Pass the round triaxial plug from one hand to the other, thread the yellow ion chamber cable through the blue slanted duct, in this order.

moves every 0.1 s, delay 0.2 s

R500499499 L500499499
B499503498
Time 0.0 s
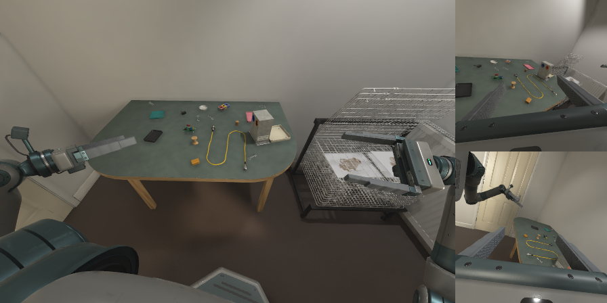C545 R582579324406508533530475592128e628632243 L418586350568520571571458443128e366626236

B498511494
B496521488
B495532483
B493542478
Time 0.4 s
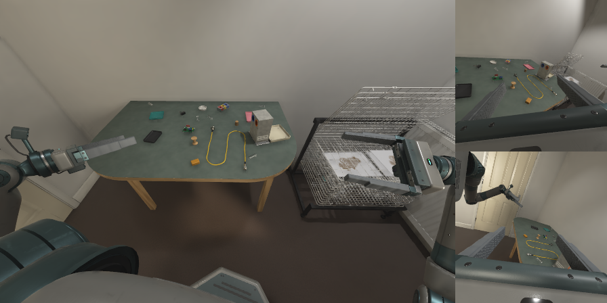C545 R582579324406507533530475592128e627632243 L417585350568520571571458444128e365626237

B492550473
B491556469
B490562466
B490566464
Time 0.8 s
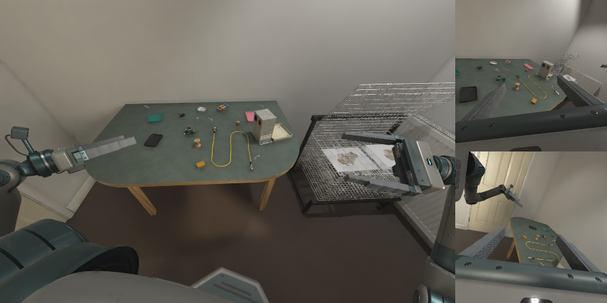C545 R582579324406508533530475592128e627632243 L417586350568520571571458444128e366626236

B490568462
B490567463
B490565464
B490562466
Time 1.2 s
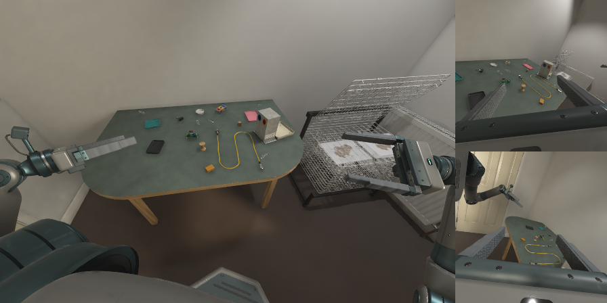C545 R582579324406508533530475592128e631632245 L418586350568520571571457444128e370626234

B491557468
B492549473
B493540478
B494531483
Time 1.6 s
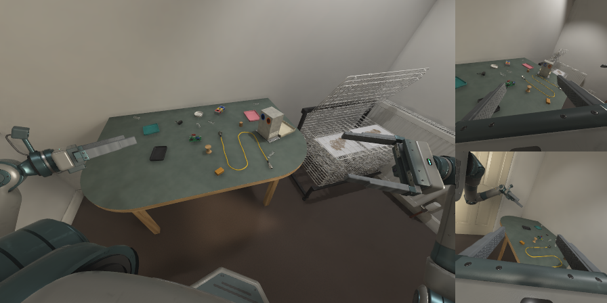C545 R582578324406508533530475592128e631632244 L418586350568520570571457443128e369626235

B496521488
B498511494
hold
hold
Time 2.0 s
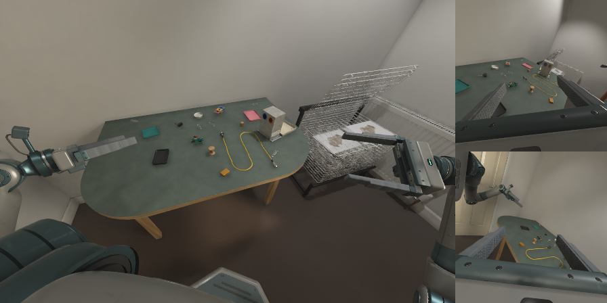C545 R583579324406508533530475592128e629632243 L418586350568520570571457443128e367625236

hold
hold
hold
hold
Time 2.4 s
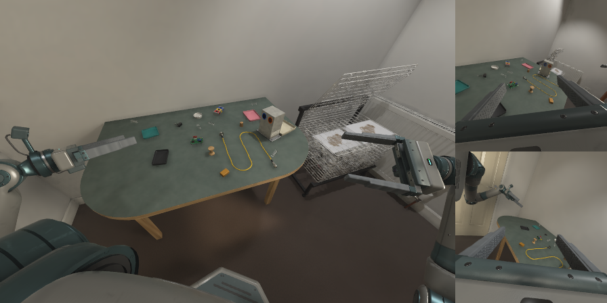C545 R582579324406508533530475592128e627632243 L418586350568520570571458443128e366626236

hold
R498504503498503499496 L512499506501503502495
R495510508495506498489 L525499514502507504487
R492517514492511497500 L541498524503512507500
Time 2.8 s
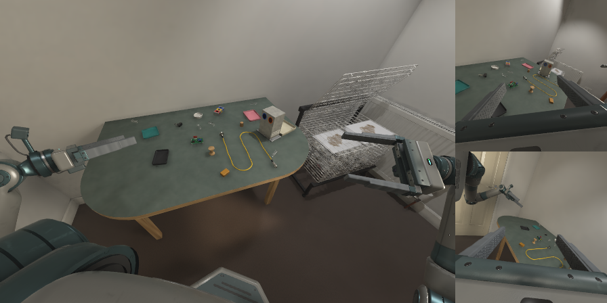C545 R582579324406508533530475592126e628632243 L418586350568520570571458443126e366626236

R490522519490514497493 L551498530504515509492
R488525521488516497500 L559497533505517510500
R488527522488516497492 L563496532506517510492
R488528522488516496500 L565495530507517510500
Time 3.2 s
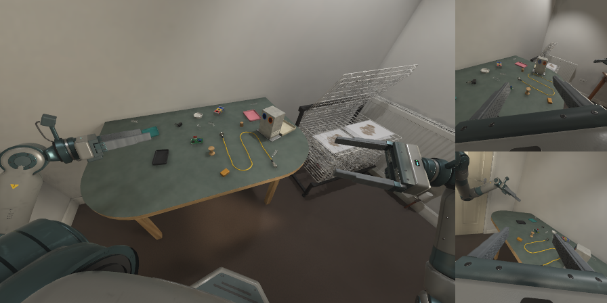C545 R580584329411514543541482590110e628633240 L431585358575523562565465433107e362622249

R488528522488517496493 L565494528508516511492
R489526521489516496500 L561494524508515510500
R490524519491515497500 L557493521507513510500e487440564
R491522516492513497492 L551493518507511508491e487434555
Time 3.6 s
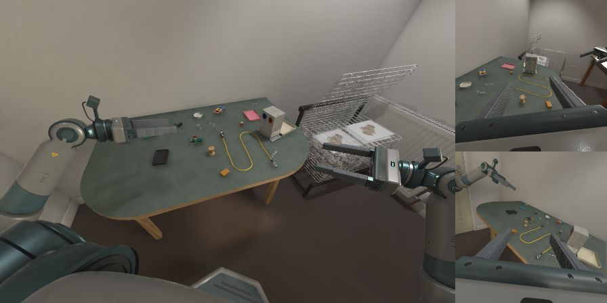C545 R575594337421525556556493583095e627635237 L452584368583528548554477419091e356611272

R492519514493512498500 L543494515506509507500e492439548
R493517512494510498500 L536495512506508506500e505467542
R494516512495509498500 L533495511506507506500e520500541
R493518513495510498491 L537494512507507506492e537527546
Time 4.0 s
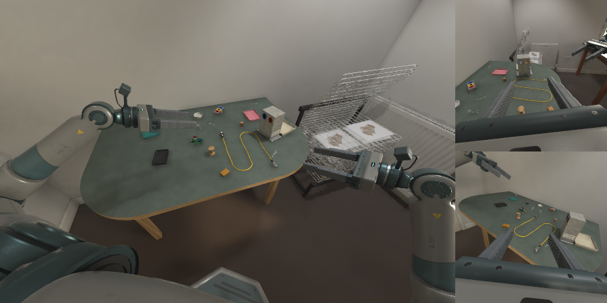C545 R572601343431533564568498574087e624636237 L469583374586533539545488411082e353592292

R491522516494512497500 L546493514508509507500e554539556
R490527519492514497492 L555492516510510508492e562533562
R489531521492516496500 L562490518512511509500e566520565
R488534523492518496490 L567489519513511510492e568508564
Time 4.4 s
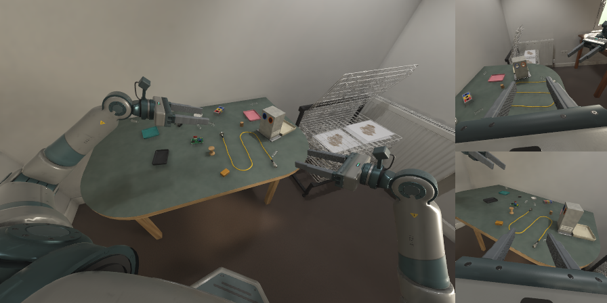C545 R570608348440539570576501565070e621639239 L481581379587536534537498407066e362595306

R487536524492519496500 L569489520514511511500
R487538525493519495491 L569489520515511511492
R487539525493520495500 L568490521516511510500
R487539524494519495494 L566491521516510510495
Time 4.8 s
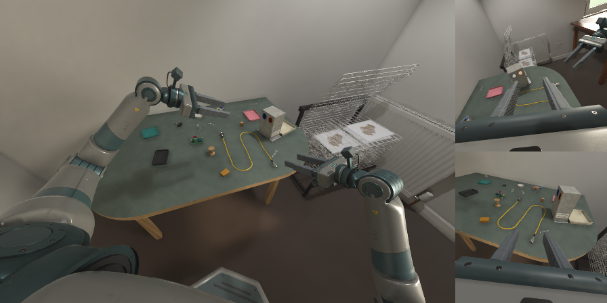C545 R565619356456548576587503549051e612643243 L502579386586541529524515404050e384600327

R489535521494517496500 L558492519514509509500
R491528516496514496500 L547493516512507507500
R495517509497509497500 L530496510
R497508504 L515498504504502502500
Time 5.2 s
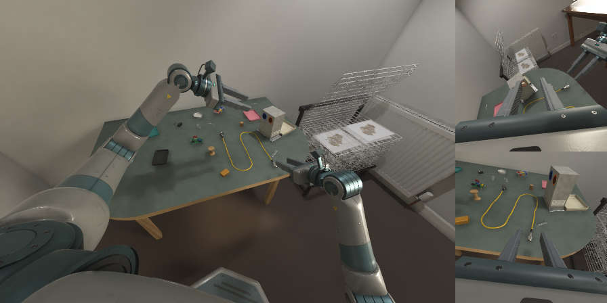C545 R561632364474555579595501530045e597649247 L523576393585546526510533406045e405597342

hold
hold
L500499499
hold
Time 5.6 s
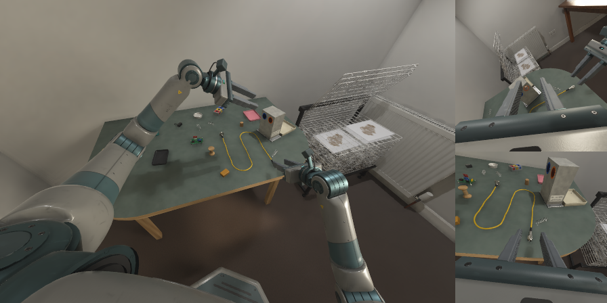C545 R560635366480558579597500525045e592650249 L528575395584547526507538408045e412594345

hold
hold
R501499498 L500498498
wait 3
R500500500500500500497
R498506505500500501497e493502501
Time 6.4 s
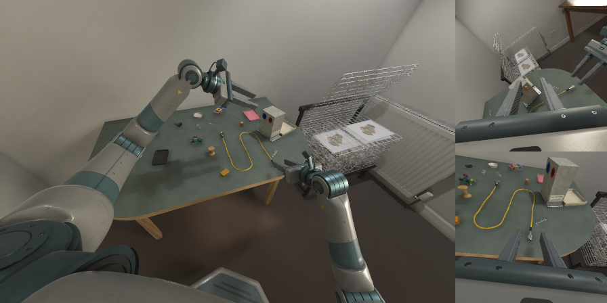C545 R560635365480558579597500525045e592650249 L528575395584547526507538408045e412594345

R497514511
R496521515501500501497
R495524516501501500494
R496522514
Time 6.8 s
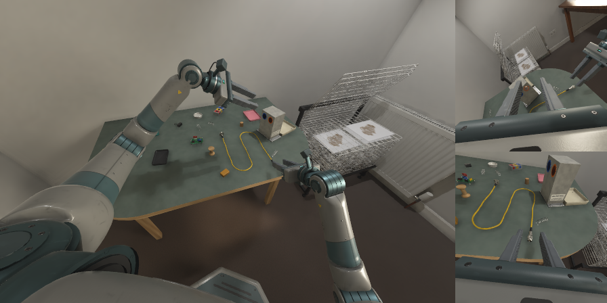C545 R560638368479558579597501525039e591651249 L528575395584547526507538408045e412594345

R497517510
R499510505500500500500
hold
hold
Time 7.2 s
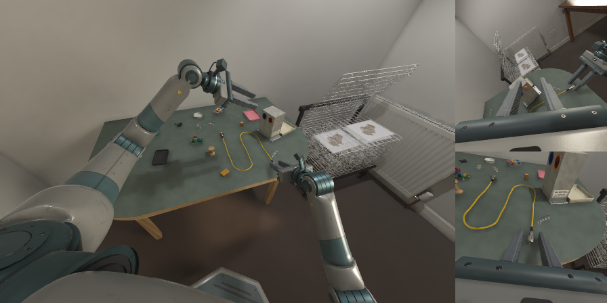C545 R559645372480557580597500524036e588652248 L528575395584547526507538408045e412594345

R500500499500500500464
R500499499
hold
hold
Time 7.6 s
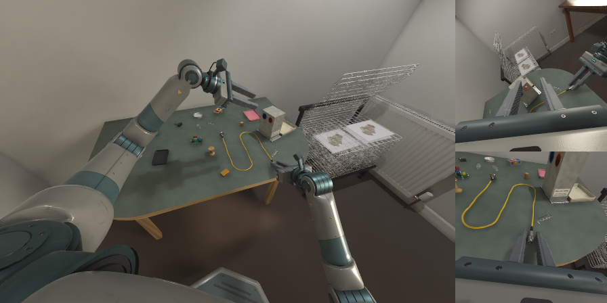C545 R558646373480557580597500524014e587652248 L528575395584547526507538408045e412594345

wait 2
R502491500501497499500
R504481502501494498500
R506467504502489496500
R506457506502485495500
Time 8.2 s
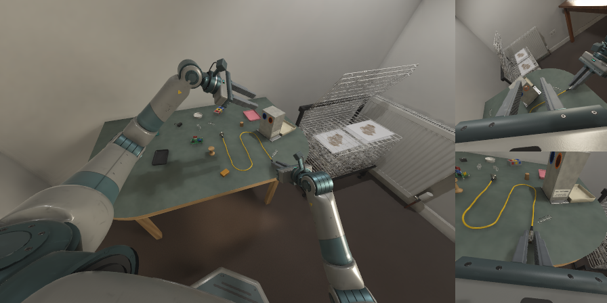C545 R559645373479557579597500526014e588652248 L528575395584547526507538408045e412594345

R506450507503481494500
R504448508503479495500
R503448508503477495500e538462536
R501449508503476495500e533461536
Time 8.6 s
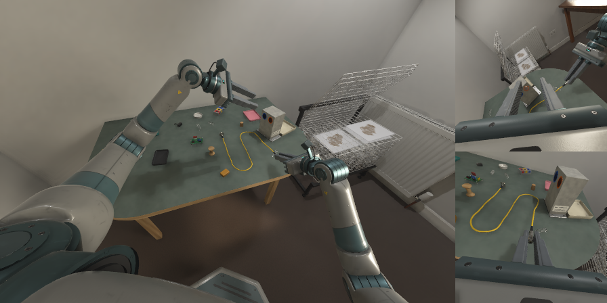C545 R560632375469557577591493541014e598645256 L528575395584547526507538408045e412594345

R500451508504476496500
R499453509504477496500
R499455509505477497500
R497456510505477497500
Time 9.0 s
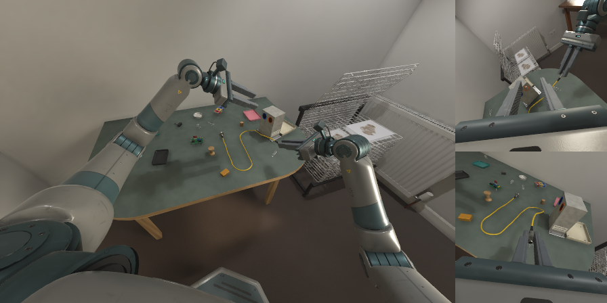C545 R561616378453556568576487563014e610632267 L528575394584547526507538408045e412594345

R496458510506477497500
R495459511506477498500e503464533
R494461512507477498500e498464534
R493463514507477499500e494463535
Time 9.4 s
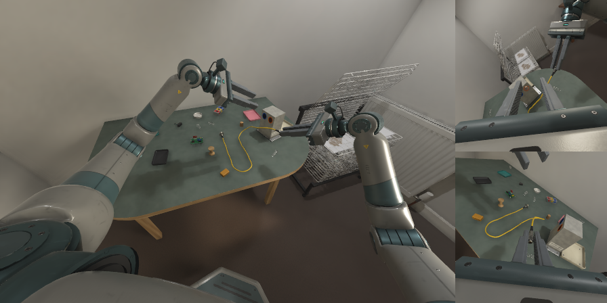C545 R560602382439555557557480580014e616620278 L528575394584547526507538408045e412594345

R492466516507477499500e491461536
R490468517507477500500e487459538
R489473519507477500500e482458538
R487477521507478500500
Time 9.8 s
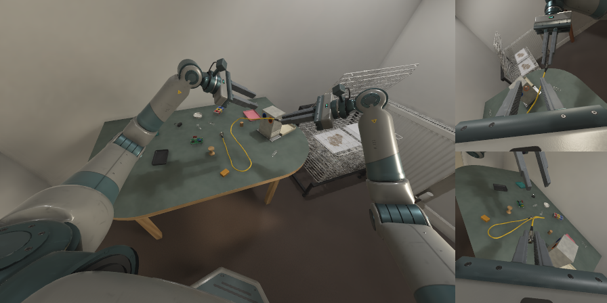C545 R557591387426552543534473590014e615608289 L528575394584547526507538408045e412594345

R486485524507478501500
R485492524507478501500
R486499521506480501500
R488502517505484501500
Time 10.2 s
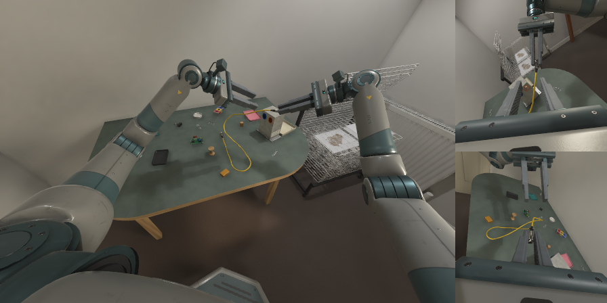C545 R554584393418549528513467594014e609594301 L528575394584547526507538408045e412594345

R492503510
hold
R499500500501499500500
L501498498
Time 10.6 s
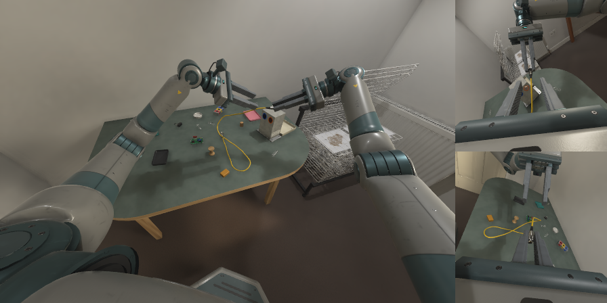C545 R550585400413547514494462592014e600580310 L528575394584547526507538408045e412594345

hold
hold
hold
hold
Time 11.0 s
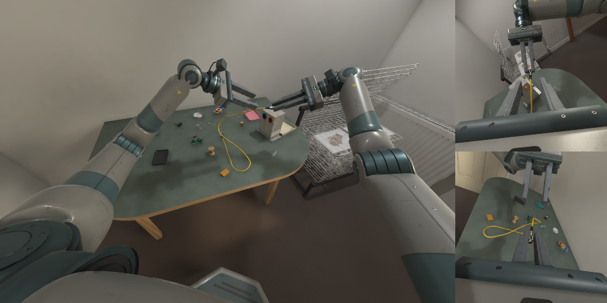C545 R549585400412547513493462592014e599580310 L528575394584547526507538408045e412594345

hold
hold
hold
L507505502500500500497
L514512506500500500493
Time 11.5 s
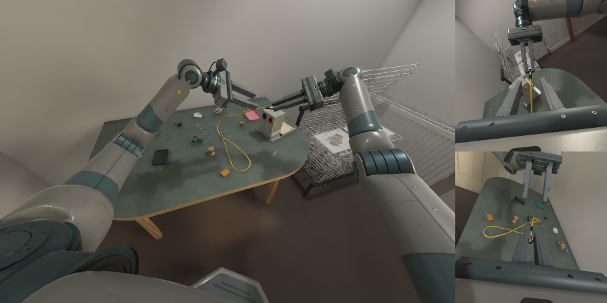C545 R549585400412547513493462592014e599580310 L528575394584547526507538408045e412594345

L524520511
L529524514501500500495
L528523513
L524519510501500499497
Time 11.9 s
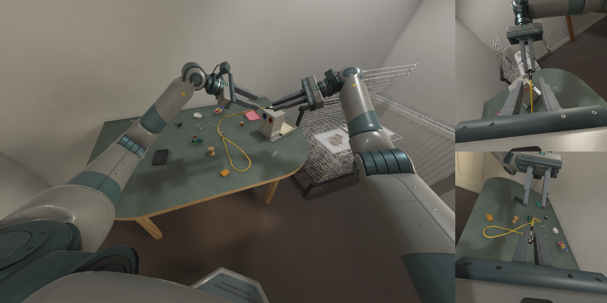C545 R549585400413547513493462592014e599580310 L532578396584547525507538408038e415596345

L518513506
L514509504
L509505502500499500500
hold
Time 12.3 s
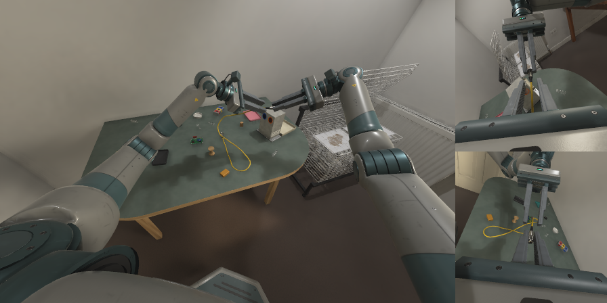C545 R549585400412547513493462592014e599580310 L540586400585547525507538408030e421599346

hold
L500499499500500500470
hold
hold
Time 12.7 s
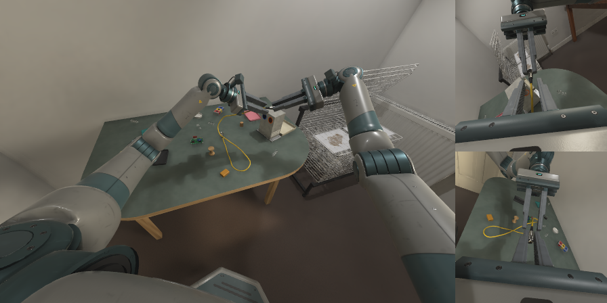C545 R549585400412547513493462592014e599580310 L542587401585547526507538408030e423600346

hold
R500499498500499500500
hold
hold
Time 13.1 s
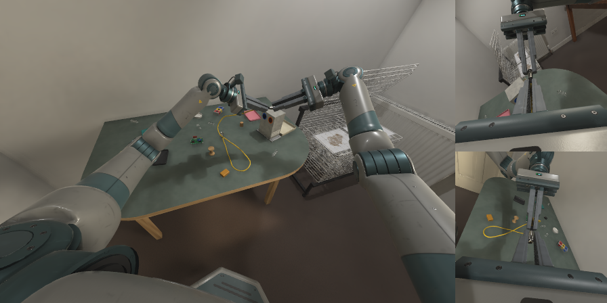C545 R549585400412547513494462592014e599580310 L542587401585547526507538408006e423600346

hold
hold
R500498497500500500532
hold
hold
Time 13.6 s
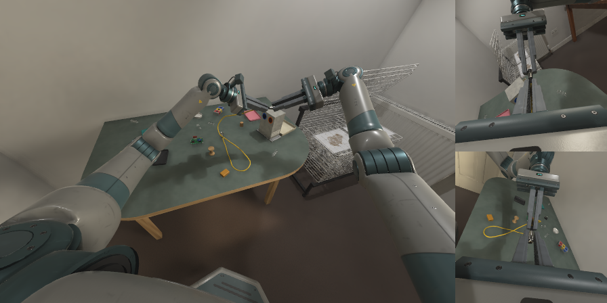C545 R549585400412547513493462592014e599579311 L542587401585547526507538408006e423600346

R500499498
hold
hold
R500499498
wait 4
R500499497
hold
hold
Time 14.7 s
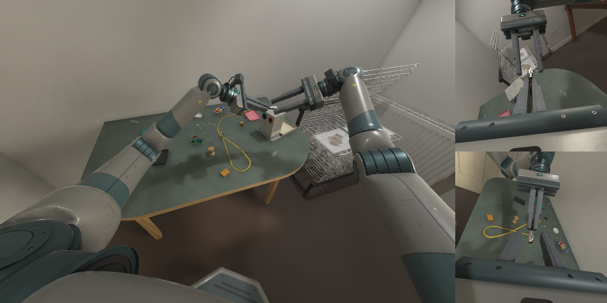C545 R549585400412547513493462592046e599579311 L542587401585547526507538408006e423600346

hold
R510491492498504500500
R521484486497508501500 L500499499500499501500
R535479478494514502500 L498503504501496503500
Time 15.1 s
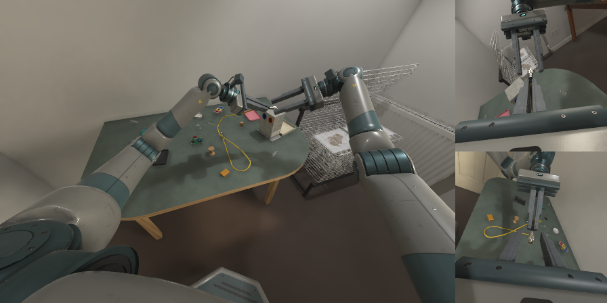C545 R549585400412547513493462592046e599579310 L542587401585547526507538408006e423600346

R542480472493518503500 L497508511502493506500
R538489472491521503500e536534467 L494516519503488510500
R529500474491522503500e529538466 L492520526503485513500
R519511477490522503500e522540466 L490523529504482514500
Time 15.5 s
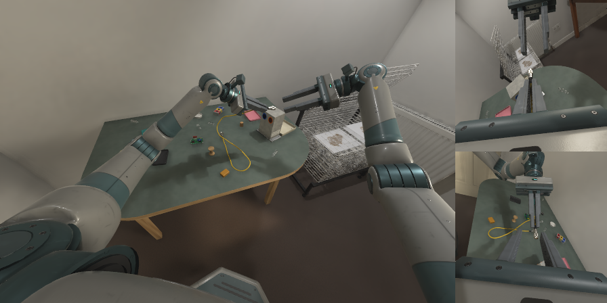C545 R560579394415547524509468594046e609586304 L542589403581550530510539409006e424599346

R515518478490522503500e518540465 L489524532504482515500
R513522477490522504500 L489525531504481515500
R513524477491522504500 L490524531504481515500
R513526477491522503500 L493525530504481515500
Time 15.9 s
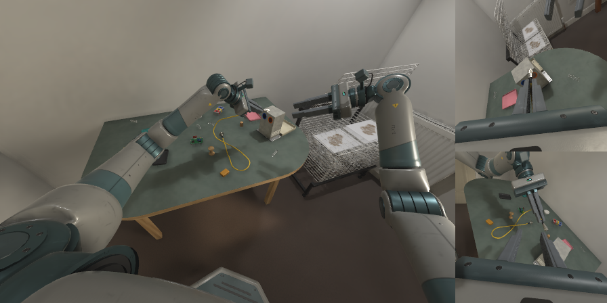C545 R567583386422548540534479592046e618599292 L539597413566560546520545413006e427597348

R513526477491522503500 L498527527504482514500
R513526477490523503500 L504527522504484513500
R512525478490522503500 L509523515503488510500
R510522480491520503500 L508515509502492506500
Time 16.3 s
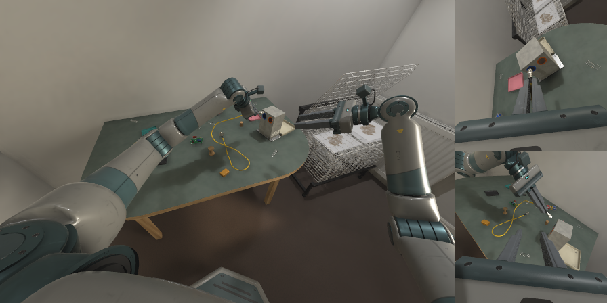C545 R571591379432550554557490582046e623610279 L537606423545567560529552420006e435595350

R508518484493516502500 L505507503501496503500
R504511489496510501500
hold
L499499499
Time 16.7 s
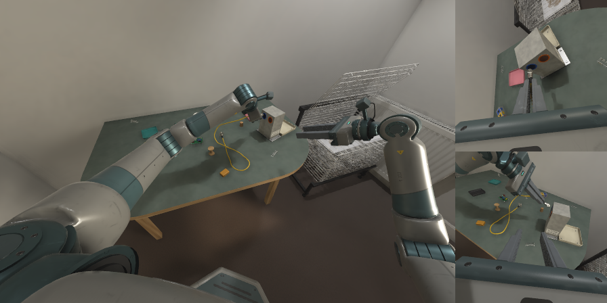C545 R575599373443554562574499568046e625618269 L539611427534568565532556424006e443595351

R500500499
hold
R500499499500500500500
hold
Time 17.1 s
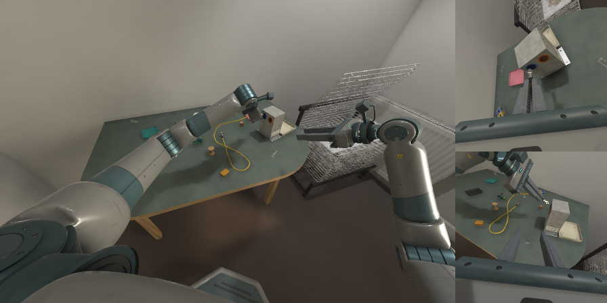C545 R575600373445554563575500566046e626619267 L539611427534568565532556424006e444595351

hold
hold
hold
L503502501
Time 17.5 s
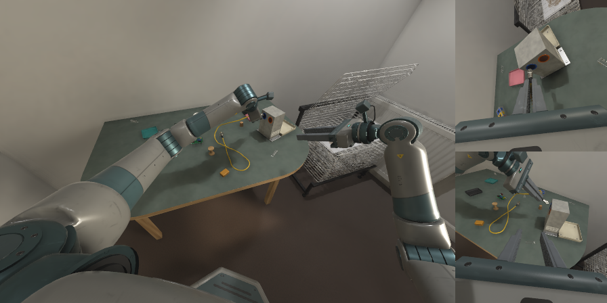C545 R576600373445554563575500566046e626619267 L539611427534568565532556424006e444595351

L507505504500499500500
R499499499 L511509507
L514511510
L516512511
L517512511
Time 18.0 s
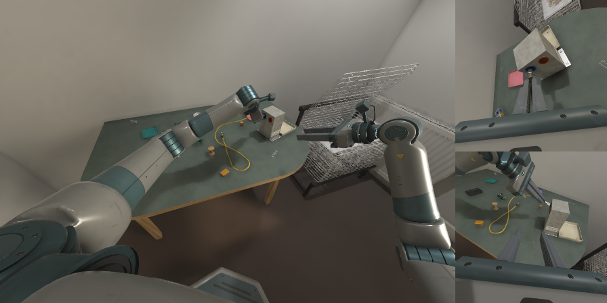C545 R576600373445554563575500566046e626619267 L542613428533568565533556424006e446595350

L515511509
L512509508500500500500
hold
L503502502500500500524
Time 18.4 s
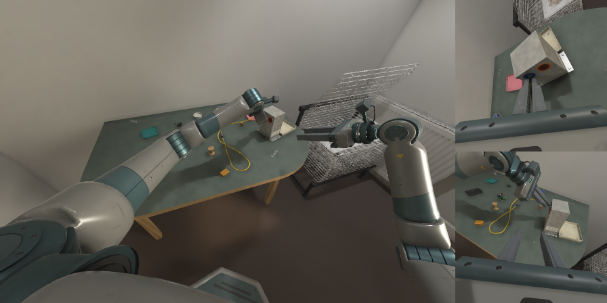C545 R575600373445554563575500566046e626619267 L547617432533568565533556424006e452595350

hold
L499499499
hold
hold
